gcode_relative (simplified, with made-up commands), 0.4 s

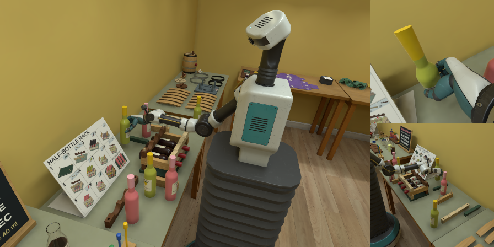R 704 -260 146, 54 59 -60, 77 -64 5, 51, tips 15 14 124, 21 79 125, 4 80 126, -13 78 121, -27 86 110. Base. Camera 61 866 902, 21 -85 -48, -96 -27 7

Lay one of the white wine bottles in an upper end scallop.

G91 G1 X-31.6 Y-6.8 Z10.8 A-12.2 B-2.3 C10.7 S35.7
